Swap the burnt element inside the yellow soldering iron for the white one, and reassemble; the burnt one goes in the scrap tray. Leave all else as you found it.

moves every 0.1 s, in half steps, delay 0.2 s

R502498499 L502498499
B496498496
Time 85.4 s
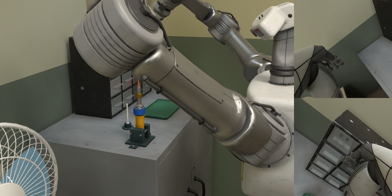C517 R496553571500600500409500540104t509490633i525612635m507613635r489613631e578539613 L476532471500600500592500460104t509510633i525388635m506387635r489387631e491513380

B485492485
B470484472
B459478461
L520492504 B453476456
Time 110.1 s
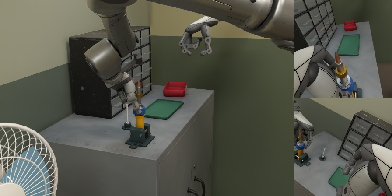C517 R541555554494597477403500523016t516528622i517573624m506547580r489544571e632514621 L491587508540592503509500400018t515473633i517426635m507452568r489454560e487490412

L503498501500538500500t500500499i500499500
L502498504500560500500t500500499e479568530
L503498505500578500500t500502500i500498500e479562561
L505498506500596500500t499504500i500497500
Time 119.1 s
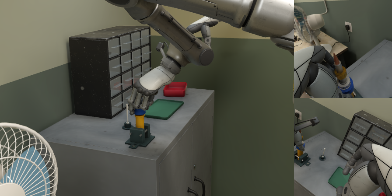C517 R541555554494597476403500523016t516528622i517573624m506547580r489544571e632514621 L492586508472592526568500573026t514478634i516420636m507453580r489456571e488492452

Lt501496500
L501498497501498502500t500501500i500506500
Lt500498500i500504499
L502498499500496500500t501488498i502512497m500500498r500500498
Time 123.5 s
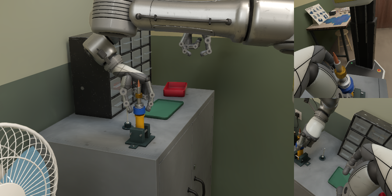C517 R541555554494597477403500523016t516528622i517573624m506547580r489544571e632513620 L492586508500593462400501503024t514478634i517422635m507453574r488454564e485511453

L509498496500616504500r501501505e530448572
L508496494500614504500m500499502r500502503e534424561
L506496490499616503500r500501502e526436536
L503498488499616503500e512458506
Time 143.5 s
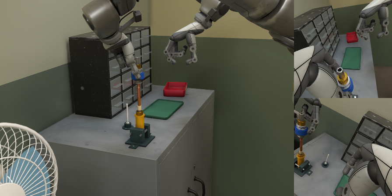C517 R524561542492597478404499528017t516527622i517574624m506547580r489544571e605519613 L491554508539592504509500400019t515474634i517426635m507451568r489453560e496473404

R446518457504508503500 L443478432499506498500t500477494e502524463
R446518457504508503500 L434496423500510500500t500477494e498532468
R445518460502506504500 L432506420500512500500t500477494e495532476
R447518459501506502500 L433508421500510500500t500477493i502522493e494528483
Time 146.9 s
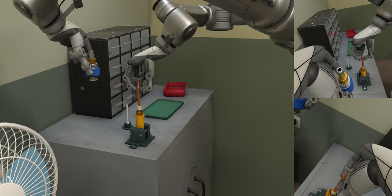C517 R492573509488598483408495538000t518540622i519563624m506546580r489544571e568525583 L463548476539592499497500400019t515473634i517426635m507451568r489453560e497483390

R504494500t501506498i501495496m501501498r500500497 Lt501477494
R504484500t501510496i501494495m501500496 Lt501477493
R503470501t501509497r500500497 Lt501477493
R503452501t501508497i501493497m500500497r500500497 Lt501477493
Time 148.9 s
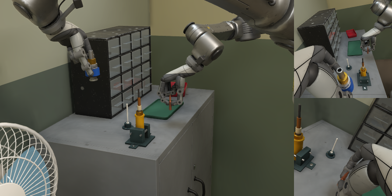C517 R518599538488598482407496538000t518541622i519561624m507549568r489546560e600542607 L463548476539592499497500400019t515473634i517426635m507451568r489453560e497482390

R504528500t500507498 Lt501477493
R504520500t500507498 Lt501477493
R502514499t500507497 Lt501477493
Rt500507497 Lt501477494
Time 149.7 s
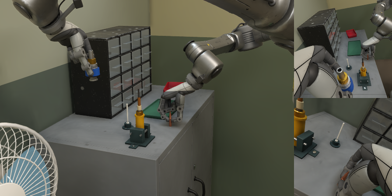C517 R518609538488598483408495538000t518541622i519561624m507549567r489546560e601547606 L463548476539592499497500400019t515473634i517426635m507451568r489453560e497482390

Rt500501500i500499500 Lt502477493
Rt500499500i500501500 Lt502477493
Lt502477493
Rt500499499i500501499 Lt502477494
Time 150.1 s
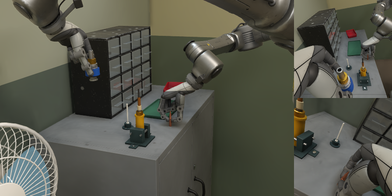C517 R518609538488598483408495538000t518541622i519562624m507549567r489546560e601547606 L463548476539592499497500400019t515473634i517426635m507451568r489453560e497482390

R503498501i500501500 Lt502477494
Rt499496500i499504500 Lt502477494
Rt499492500i499507500m500499505r500498504 Lt502477493
Rt498490501i498509500m500499506r500499506 Lt502477493
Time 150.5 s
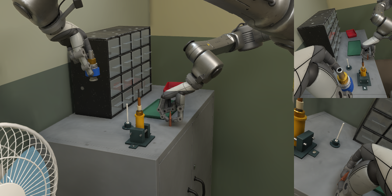C517 R518609538488598483408495538001t518539622i519563624m507549567r489546560e601547606 L463548476539592499497500400019t515473634i517426635m507451568r489453560e497482390

Rt499493500m500500506r500499507 Lt502477493
Rm499500507r500499506 Lt502477493
Ri500501500r500499505 Lt502477494
Rm500499505 Lt502477494
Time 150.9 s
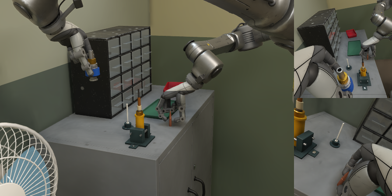C517 R518609538488598483408495538015t516530622i517573624m507548574r489545567e601547606 L463548476539592499497500400019t515473634i517426635m507451568r489453560e497482390

Rm500500502 Lt502477494
R504492500m500500502 Lt502477493
R504482500m500500501 Lt502477493
R503466501 Lt502477493
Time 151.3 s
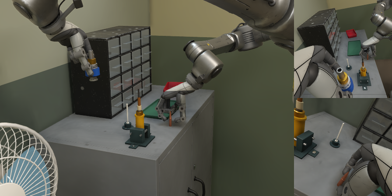C517 R518609538488598483408495538015t516529622i518573624m507547579r489544571e601547606 L463548476539592499497500400019t515473634i517426635m507451568r489453560e497482390

R502446499 Lt502477493
R497428493 Lt502477493
R481420480 Lt502477494
R461422466 Lt502477494
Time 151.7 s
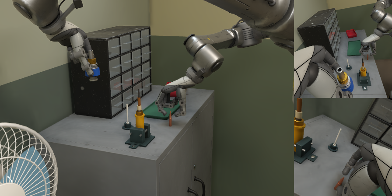C517 R518600538488598483408495538015t516529622i518573624m507547580r489544571e599540607 L463548476539592499497500400019t515473634i517426635m507451568r489453560e497482390

R442434448 Lt502477494
R431448440 Lt502477493
R432456437 Lt502477493
R441466438 Lt502477493
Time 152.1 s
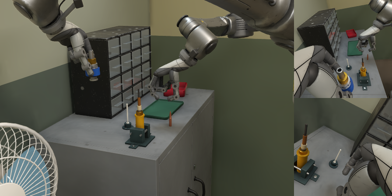C517 R510586531488598483408495538015t516529622i518573624m507547580r489544571e589534603 L463548476539592499497500400019t515473634i517426635m507451568r489453560e497482390

R457482439e443500443 Lt502477493
R471498445e456510450 Lt502477494
R483504460e472512465 Lt502477494
R492504475 Lt502477494
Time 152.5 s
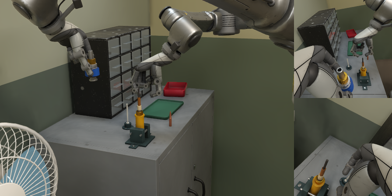C517 R495580516489598483407496538015t516529622i518573624m507547580r489544571e572531588 L463548476539592499497500400019t515473634i517426635m507451568r489453560e498482390

Lt502477493
R504500498 Lt502477493
Lt502477493
Lt502477493
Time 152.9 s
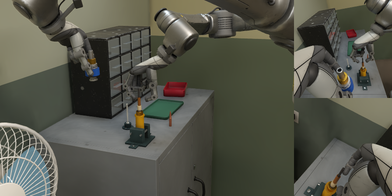C517 R493581511488598483408496538015t516529622i518573624m507547580r489544571e570532585 L463548476539592499497500400019t515473634i517426635m507451568r489453560e497482390

Rt500501501i500498500 Lt502477494
R501498493t501504501i501495500 Lt502477494
R498498487t501505500i501495500 Lt502477494
R497498486t501506500i501494500 Lt502477493
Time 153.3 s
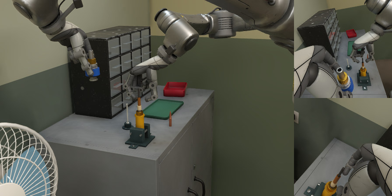C517 R493581511488598483408495538013t516530623i518571624m507547580r489544571e570532584 L463548476539592499497500400019t515473634i517426635m507451568r489453560e497482390

R499498489t501506500i500494500 Lt502477493
R500498496t501505500i500495500 Lt502477493
Rt501505500i500494500 Lt502477493
Rt501505500i501494500 Lt502477493
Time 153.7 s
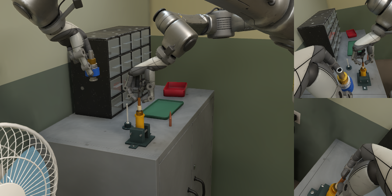C517 R492581508488598483407495538003t517537623i519565624m507547580r489544571e569532582 L463548476539592499497500400019t515473634i517426635m507451568r489453560e497482390

Rt501505500i501494500 Lt502477494
Rt500502499i500498498 Lt502477494
R504496500t501505497i501495496m500500498r500500499 Lt502477494
R504488500t501508496i502492495m500500496r500500497 Lt502477493
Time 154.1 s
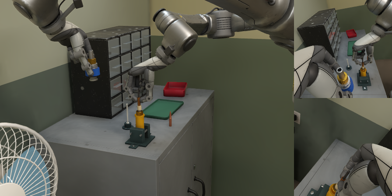C517 R492581509488598483408495538000t518540623i519561625m507547580r489544571e568532582 L463548476539592499497500400019t515473634i517426635m507451568r489453560e497482390

R503474501t501508497 Lt502477493
R502456499t501507498i501493497m500500497r500500497 Lt502477493
R502442499t500507498m500500497r500500497 Lt502477493
R504436500m500500497r500500497 Lt502477494
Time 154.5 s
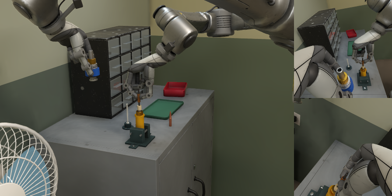C517 R492576508488598483408495538000t518541622i520561624m507547576r489544568e568528583 L463548476539592499497500400019t515473634i517426635m507451568r489453560e497482390

R505436506t501507498m500500497r500501497 Lt502477494
R510458535m500500497r500501497e519488526 Lt502477494
R517484567 Lt502477493e495506507
R522514587t501507497m500500497r500501497 Lt502477493
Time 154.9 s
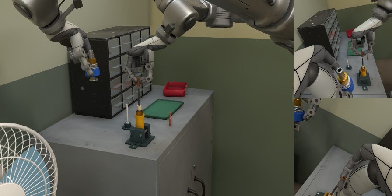C517 R492564509488598483407495538000t518541622i519561624m507547573r489545564e568522583 L463548476539592499497500400019t515473634i517426635m507451568r489453560e497482390

R523534593 Lt502477493
R521550585 Lt502477493
R519568571t501507498m500501498r500501499 Lt502477494
R515584550 Lt502477494
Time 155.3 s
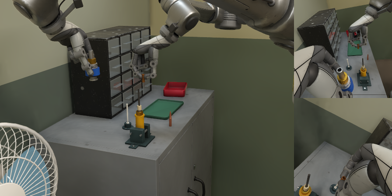C517 R496569528488598483408495538000t518541622i519561624m507547569r489546561e579525595 L463548476539592499497500400019t515473634i517426635m507451568r489453560e497483390

R511594532 Lt502477494
R506600517 Lt503477493
R503600507 Lt503477493
R504588503 Lt503477493
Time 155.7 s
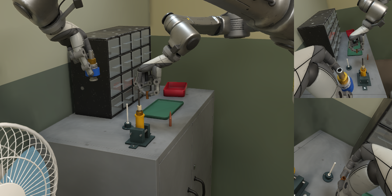C517 R498590538488598483407496538000t518541622i519561624m507548568r489547560e589538601 L463548476539592499497500400019t515473634i517426635m507451568r489453560e498483390

R504570500 Lt503477493
R504550500 Lt503477494
R504532498 Lt503477494
R504522500 Lt503477494
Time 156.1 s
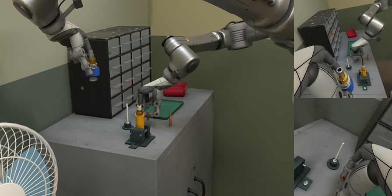C517 R498607538488598483407496538000t518541622i519561624m507548568r489547560e590547599 L463548476539592499497500400019t515473634i517426635m507451568r489453560e497483390

R503516501 Lt503477493
Lt503477493
Lt503477493
Lt503477493
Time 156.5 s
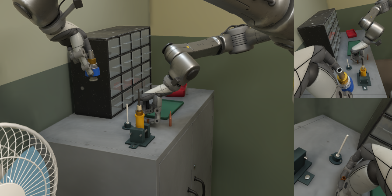C517 R499611538488598483407495538000t518541622i519561624m507548568r489547560e590549599 L463548476539592499497500400019t515473634i517426635m507451568r489453560e497483390

Lt503477494
Rt501505498i501495498 Lt503477494
Rt500502499i500498499 Lt503477494
Rt500499500i500501500 Lt503477493
Lt503477493
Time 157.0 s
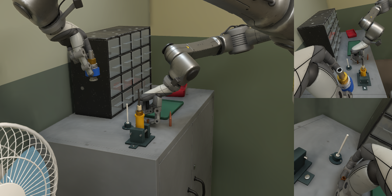C517 R499611538488598483408495538000t518541622i519561624m507548568r489547560e590549599 L463548476539592499497500400019t515473634i517426635m507451568r489453560e497483390

Rt500499500i500501500 Lt503477493
Rt500499500 Lt503477493
Rt500497500i500503500 Lt503477494
Rt499493500i499506500m500499504r500499503 Lt503477494
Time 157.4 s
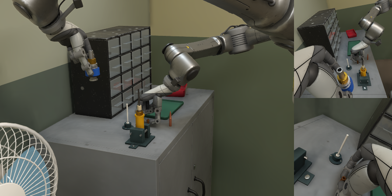C517 R499611538488598483408495538000t518539622i519563624m507548568r489547560e590549599 L463548476539592499497500400019t515473634i517426635m507451568r489453560e497483390

Rt499491500i499509500m500498507r500499506 Lt503477494
Rt498490500i498509500m500498508r500499506 Lt503477493
Rm500500507r500499506 Lt503477493
Rm500501505r500499505 Lt503477493
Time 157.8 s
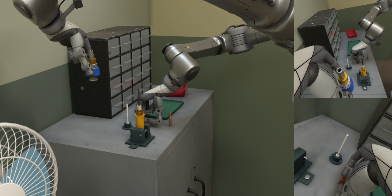C517 R499611538488598483408495538010t517532622i518570624m507546573r489545564e590549599 L463548476539592499497500400019t515473634i517426635m507451568r489453560e497483390

Rm500501504r500498504 Lt503477494
Lt503477494
Lt503477494
Lt503477493
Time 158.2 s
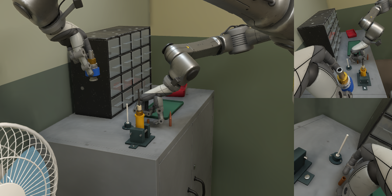C517 R499611538488598483408495538018t516527622i517575624m507547580r489544571e590549599 L463548476539592499497500400019t515473634i517426635m507451568r489453560e497483390

R503494501 Lt503477493
R503484501
R504472498e498494501
R502452495
R501436488
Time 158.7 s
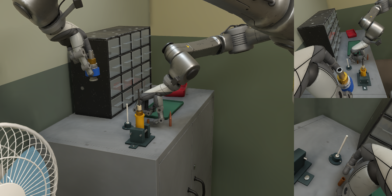C517 R499609538488598483408495538018t516527622i517575624m507547580r489543571e590548599 L463548476539592499497500400019t515473634i517426635m507451568r489453560e497483390

R499426465
R498424441
R496430427
R491442422
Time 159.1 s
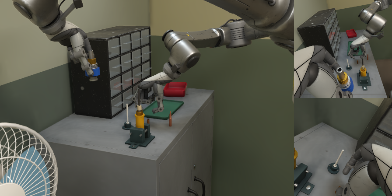C517 R498595533488598483408495538018t516527622i517575624m507547580r489543571e585540597 L463548476539592499497500400019t515473634i517426635m507451568r489453560e497483390

R487466426
R485490436
R489502454
R492504470e480512472
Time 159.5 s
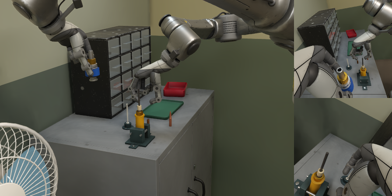C517 R495585517488598483408495538018t516527622i517575624m507547580r489543571e574536588 L463548476539592499497500400019t515473634i517426635m507451568r489453560e497483390

R497502486
hold
hold
R501498493t501504500i501496500
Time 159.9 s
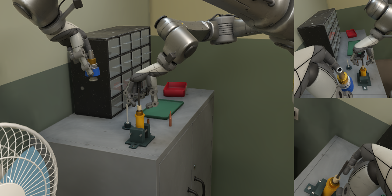C517 R493586511488598483408496538018t516527622i517575624m507547580r489543571e571537584 L463548476539592499497500400019t515473634i517426635m507451568r489453560e497483390

R497498486t501505500i501494500
R495498485t501505500i501494500
R497496488t501505500i501494500
Rt501505500i501494500
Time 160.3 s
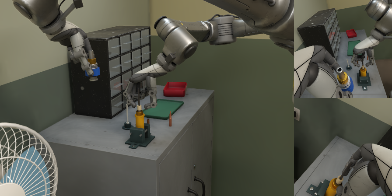C517 R492586509488598483407496538011t516531622i518569624m507547580r489543571e570537582 L463548476539592499497500400019t515473634i517426635m507451568r489453560e497483390

Rt501505500i501494500
Rt501505500i500494499
Rt501505500i500494499
Rt500501500i500498499
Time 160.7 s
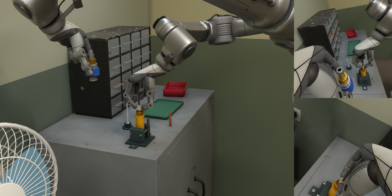C517 R492586508488598483408495538002t517536622i519563624m507547580r489543571e569537582 L463548476539592499497500400019t515473634i517426635m507451568r489453560e497483390

Rt500503499i501496498m500500499r500500499
R503488501t500506497i501493496m500500496r500500497
R503472501t500508497i501492496
R503454501t500508497m500500496r500500497
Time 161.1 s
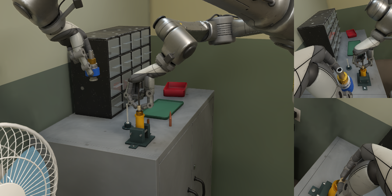C517 R492585508488598483408495538001t517537622i519561624m507547579r489543570e569537582 L463548476539592499497500400019t515473634i517426635m507451568r489453560e497483390

R503442501t500508498m500500497r500500497
R502434499t500508498m500500497r500500497
R501432502t500508498m500500497r500501497e496470502
R497434517t500508497m500500497r500501497
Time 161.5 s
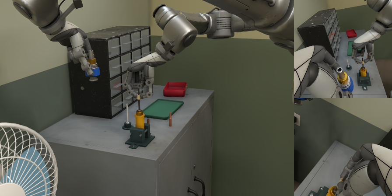C517 R492574508488598483408495538000t518538622i519561623m507547574r489543566e568529582 L463548476539592499497500400019t515473634i517426635m507451568r489453560e497483390

R490444538t500508497m500500497r500501497
R477468567t500507497m500500497r500501497
R468494589t500507498m500501497
R467520596499500503500t500507498r500501499
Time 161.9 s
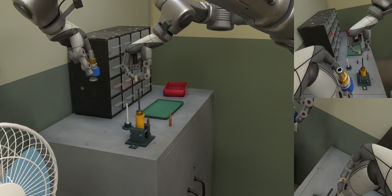C517 R488563516488598483408495538000t518538622i519561623m507547570r489545562e570524586 L463548476539592499497500400019t515473634i517426635m507451568r489453560e497482390

R470538586t500507498r500502499e528538526
R479558561t500508497
R487570537t500508497
R495574518t500507497
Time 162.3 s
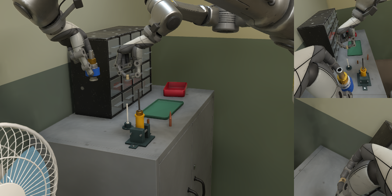C517 R482569533488598482408495538001t518538622i519561623m507548568r489546560e576527592 L463548476539592499497500400019t515473634i517426635m507451568r489453560e497482390

R502570504t500507498
R504552500t500507498
R504534500t500507498
R504514500t500508498
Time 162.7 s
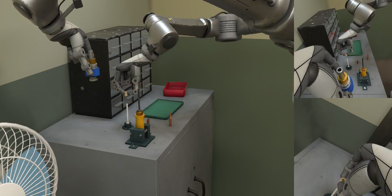C517 R480586536487598482407495538001t518538622i519561623m507548568r489547560e578537592 L463548476539592499497500400019t515473634i517426635m507451568r489453560e498483390

R504502500t500508497
Rt500508497
Rt500508497
Rt499507498
